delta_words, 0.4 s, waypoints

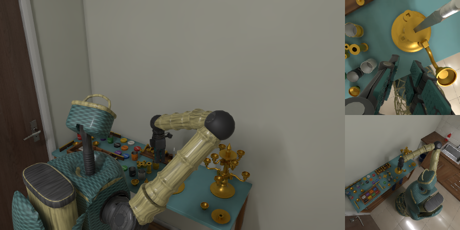R -34 961 1319, 4 100 3, 31 2 -95, 23. Camera 1174, 2 46 89, 100 -4 0

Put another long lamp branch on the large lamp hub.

R left 59 down 34 away 155 tipaway 2 ccw 20 tipright 3
